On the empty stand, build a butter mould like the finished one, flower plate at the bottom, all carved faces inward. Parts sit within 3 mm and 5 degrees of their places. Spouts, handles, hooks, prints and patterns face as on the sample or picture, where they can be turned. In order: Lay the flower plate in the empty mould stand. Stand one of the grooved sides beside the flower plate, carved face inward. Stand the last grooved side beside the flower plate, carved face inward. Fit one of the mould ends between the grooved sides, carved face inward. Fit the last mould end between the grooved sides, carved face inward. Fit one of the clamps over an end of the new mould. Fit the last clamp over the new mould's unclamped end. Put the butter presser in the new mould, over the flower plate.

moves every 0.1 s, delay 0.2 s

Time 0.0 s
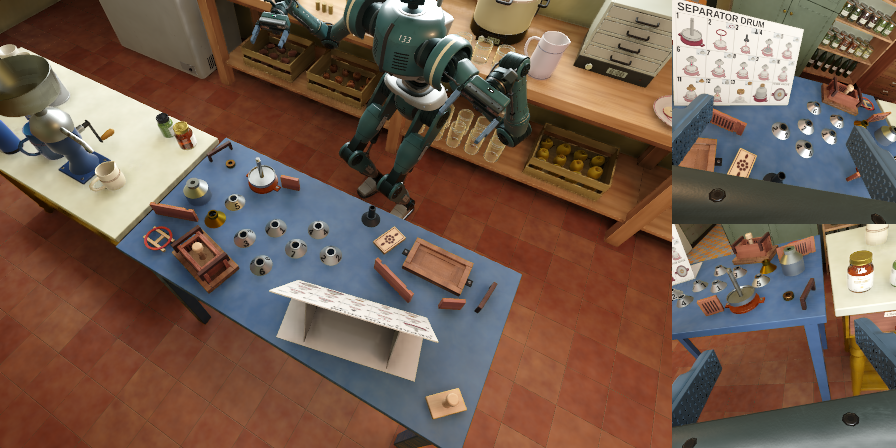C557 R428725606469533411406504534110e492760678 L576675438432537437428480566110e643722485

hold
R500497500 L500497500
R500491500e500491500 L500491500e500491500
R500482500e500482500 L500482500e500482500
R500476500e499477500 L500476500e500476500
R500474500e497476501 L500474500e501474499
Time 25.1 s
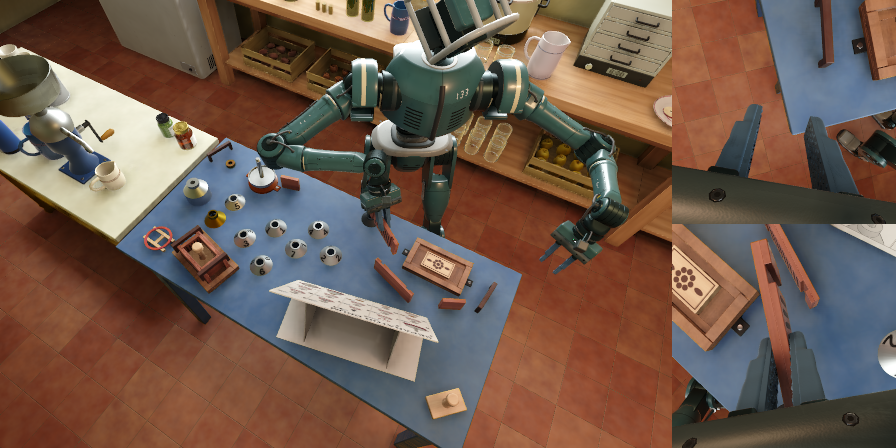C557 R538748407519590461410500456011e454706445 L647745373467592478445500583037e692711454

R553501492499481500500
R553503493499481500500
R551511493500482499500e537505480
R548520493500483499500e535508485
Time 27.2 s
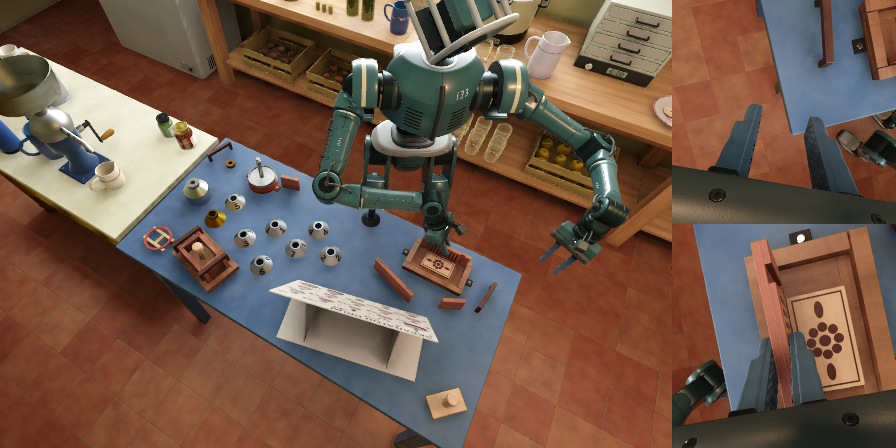C557 R587771401538590478450500413011e491720424 L647745373467592478445500583037e692711454

R500503500
R500504500
hold
hold
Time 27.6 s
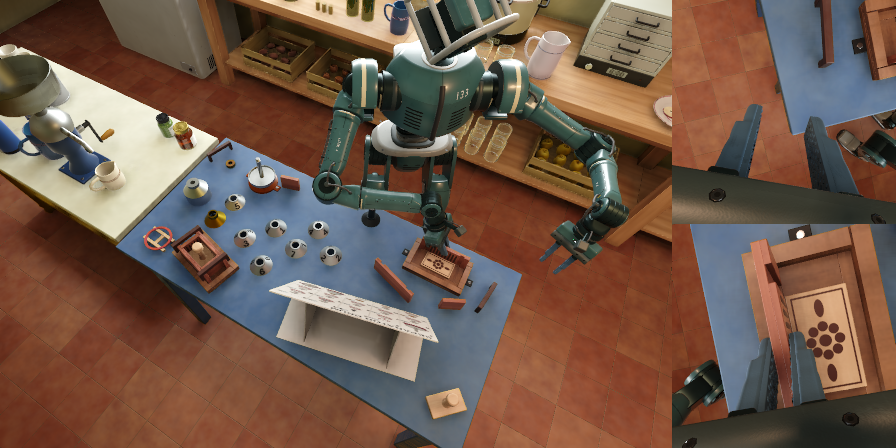C557 R587772401538590478450500413011e491720424 L647745373467592478445500583037e692711454

R500502500500501500513
hold
hold
hold
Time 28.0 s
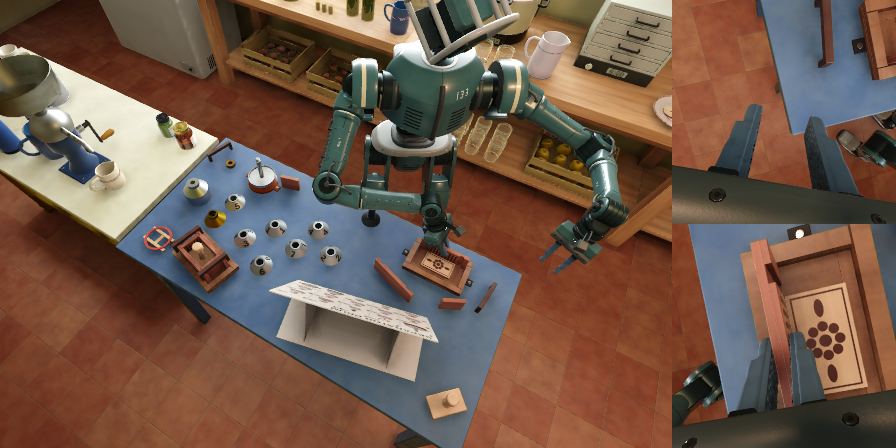C557 R587773401538590478450500414015e491721425 L647745373467592478445500583037e692711454

R500497500
R500488500
R498477498
R491469495501502501500
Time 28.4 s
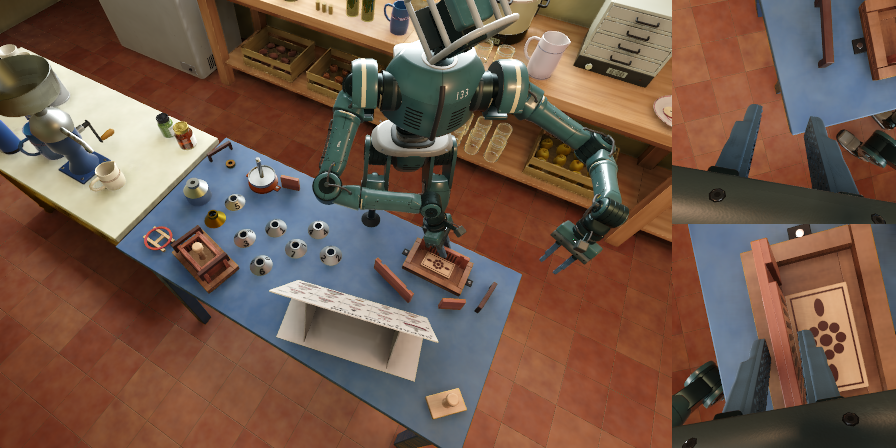C557 R587772401538590478450500414024e491721425 L647745373467592478445500583037e692711454

R481468491501504501512
R469479486501507500500
R460492481501509501500
R455499479501510501500
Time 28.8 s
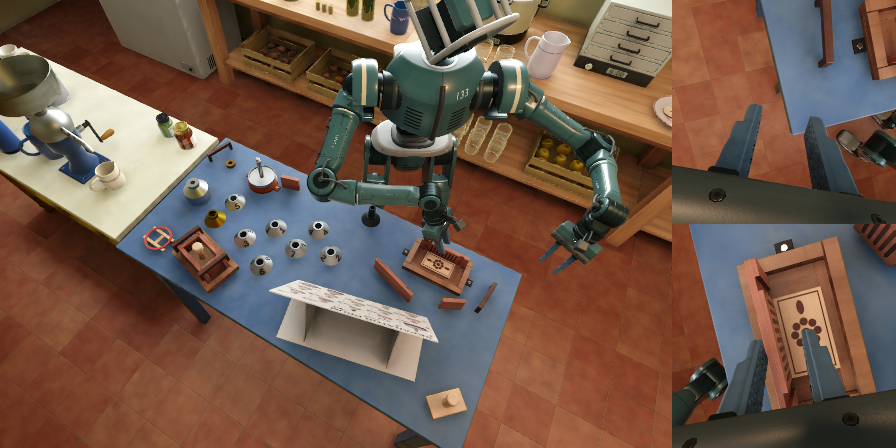C557 R581760398537590477446500416034e488715423 L647745373467592478445500583037e692711454

R455499479500510501500
R455501480501510501500e471491514
R456501479501510500500
R456502479500510500500
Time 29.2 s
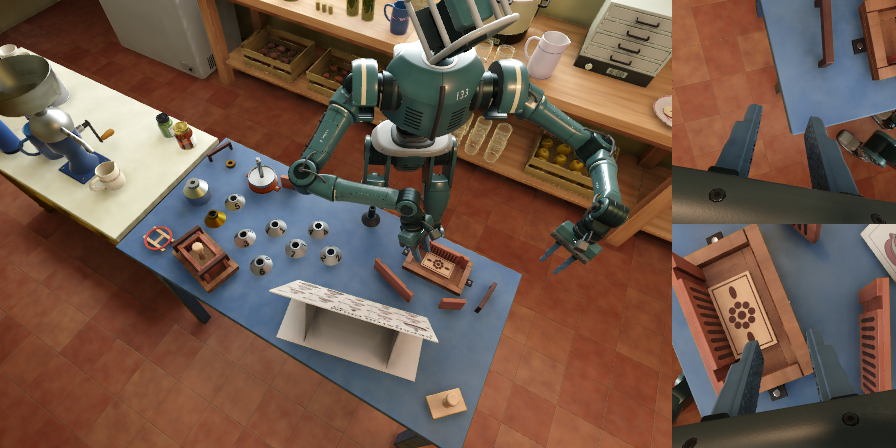C557 R562759389532591473434500425036e475712428 L647745373467592478445500583037e692711454

R460504482500509501500
R472510487500506501500
R485514493500504500500
R494510497
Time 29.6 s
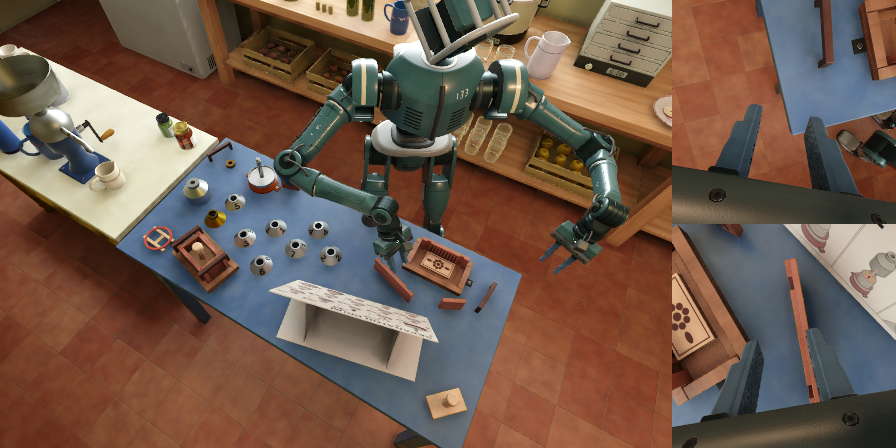C557 R544760381527591469424501435036e465709435 L647745373467592478445500583037e692711454

hold
hold
R501501500
R503507497500500501500
R506514494500499501500
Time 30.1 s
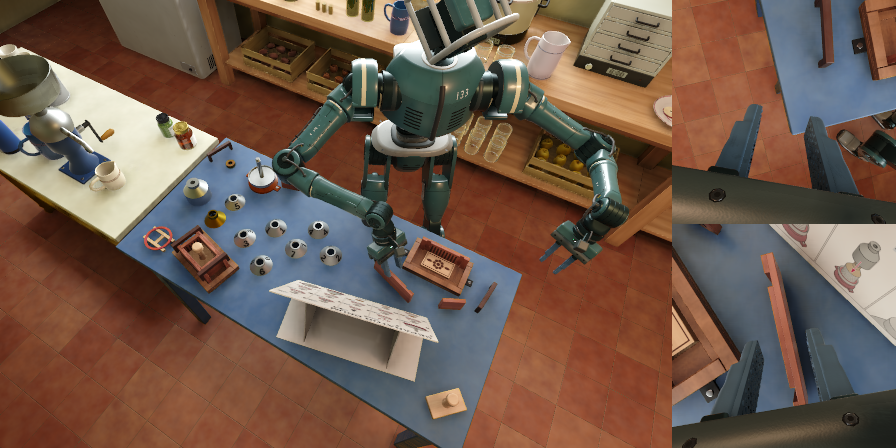C557 R542764379527591469423501436036e463711437 L647745373467592478445500583037e692711454

R505517495
R502517497499500500500
R501516499
R500515500
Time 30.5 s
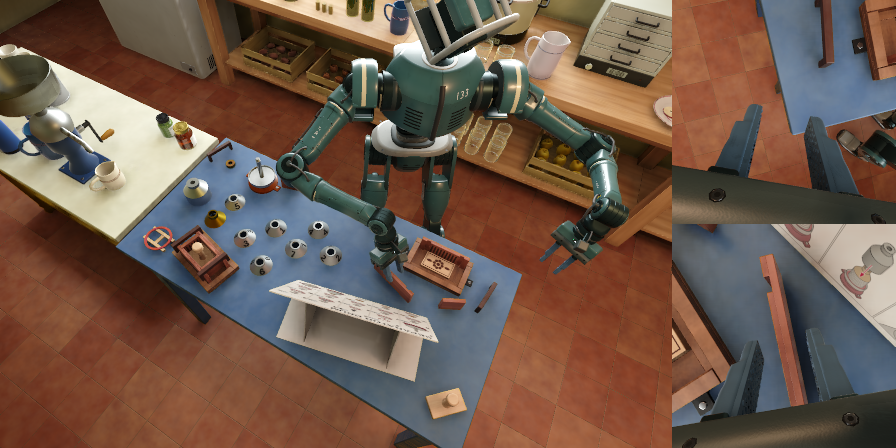C557 R544770378526591469423500436036e466713435 L647745373467592478445500583037e692711454

R500512500
R500510500
R500506500
hold
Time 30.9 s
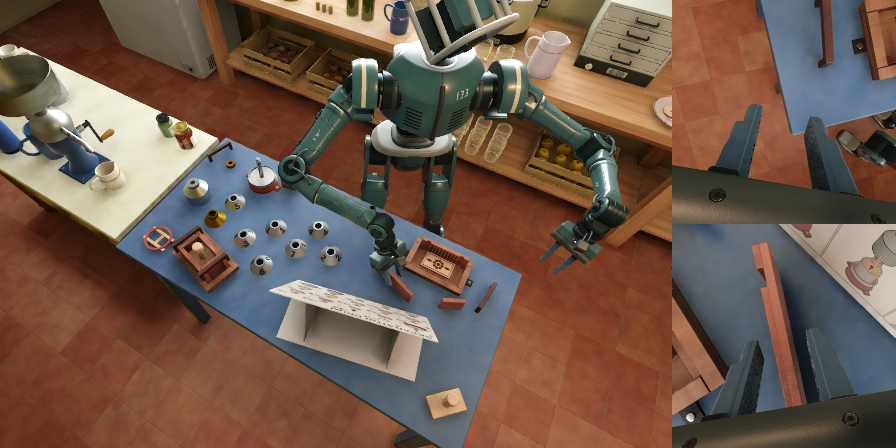C557 R544776378526591468423500436036e467716436 L647745373467592478445500583037e692711454

hold
R500500500500500500471
hold
hold
hold
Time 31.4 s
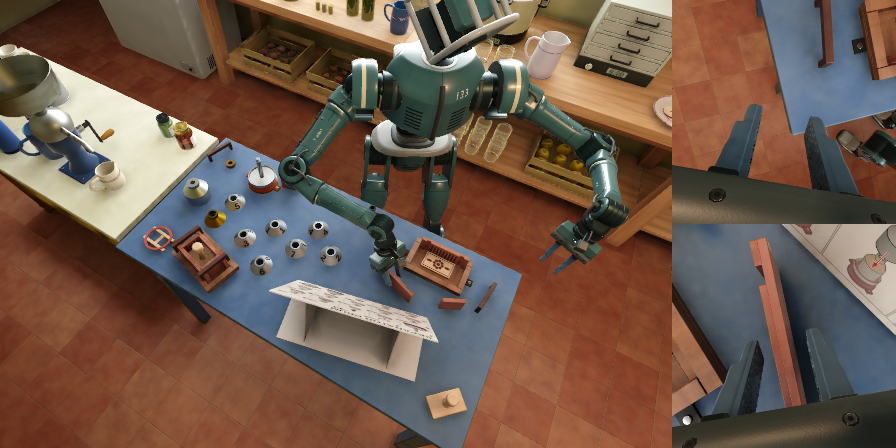C557 R544777378526591468423500436034e467716436 L647745373467592478445500583037e692711454

hold
hold
hold
R500500500500500500496
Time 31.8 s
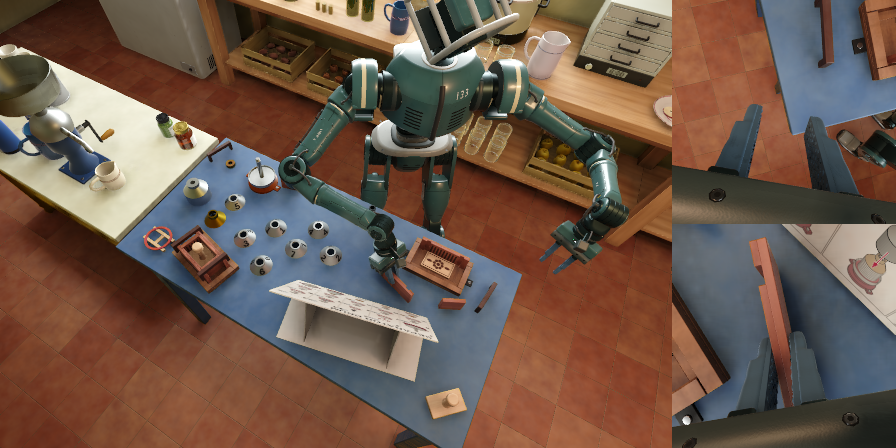C557 R544777378526591468423500436011e467716436 L647745373467592478445500583037e692711454

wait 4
R501488500
R505476501500498500500
R519470504500494500500
R534472507500490500500
R546481509500487500500e526493479
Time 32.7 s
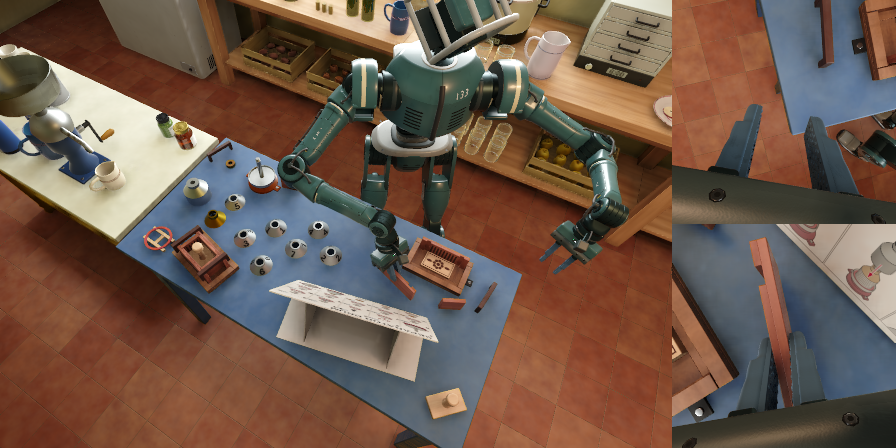C557 R545770378527591469425500434011e467714435 L647745373467592478445500583037e692711454

R550492510500485500500
R551499511500485500500
R548502510500486499500
R534508507500490499500
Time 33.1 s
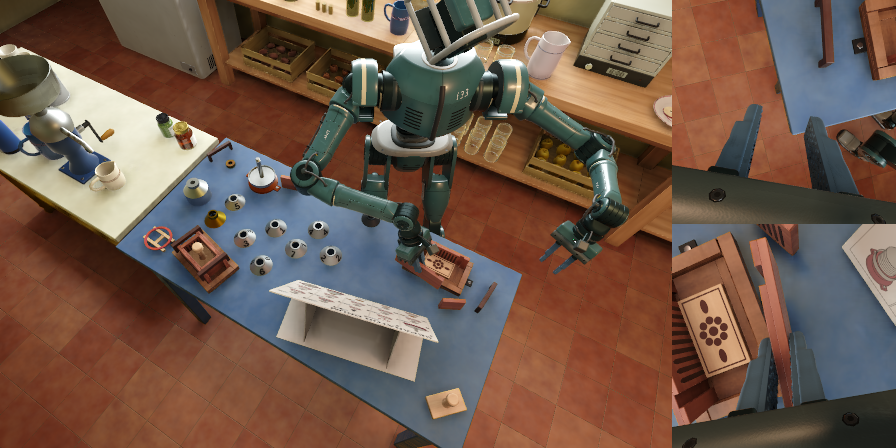C557 R568764382533591476441500419011e480712426 L647745373467592478445500583037e692711454

R518514504500494500500
R506511502
R502504501
hold
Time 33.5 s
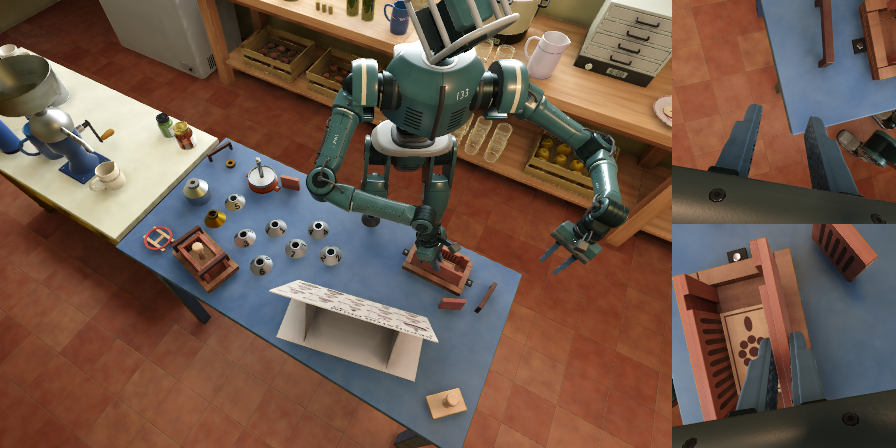C557 R578768385536591480450500413011e488715423 L647745373467592478445500583037e692711454

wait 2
R500502500
R500505500501500499500
R500506500
R499505500500500500500
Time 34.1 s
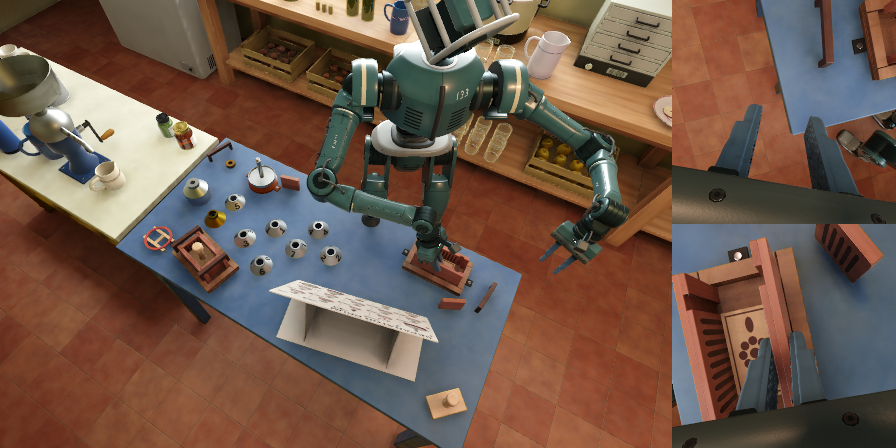C557 R578769385536591480450500413011e488716424 L647745373467592478445500583037e692711454

R500505501
R500505501
R500504501
R500504501
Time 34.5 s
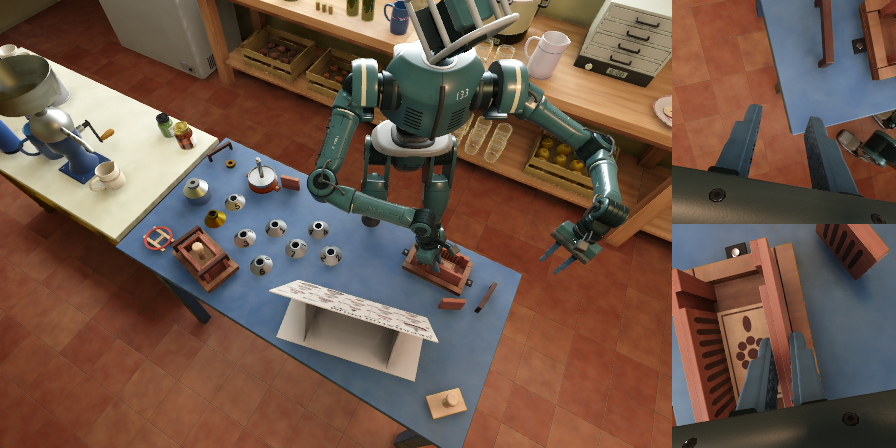C557 R578771385536591480450501413011e488717424 L647745373467592478445500583037e692711454

R500504500
R500504500
R500503500
hold
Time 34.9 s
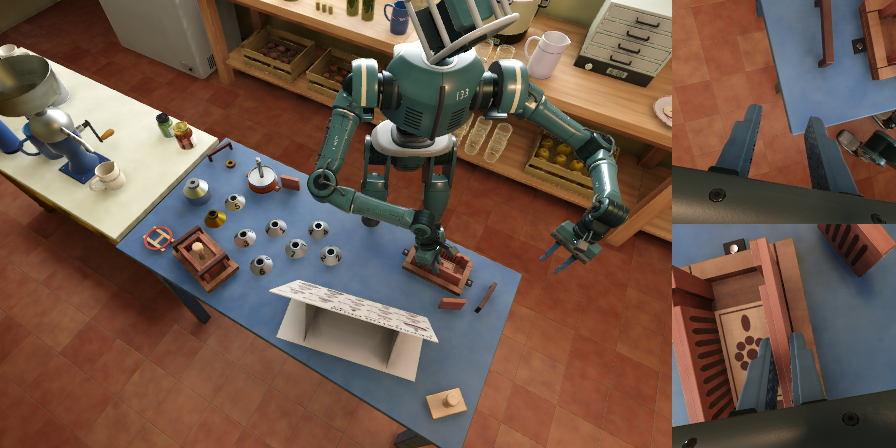C557 R578773385536591480450501413011e488718424 L647745373467592478445500583037e692711454

hold
R500502500500500500513
hold
hold
hold
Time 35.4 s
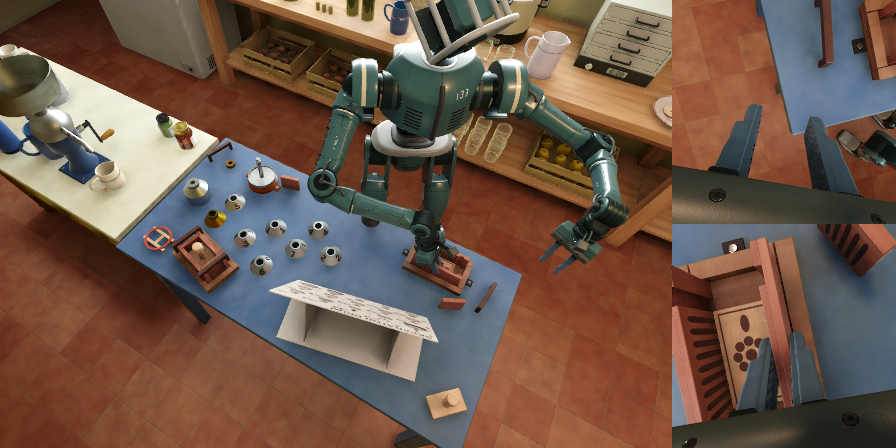C557 R578773385536591480450500413015e488718424 L647745373467592478445500583037e692711454

R500497500
R500487500
R501476498500499500500
R503467492500496500500
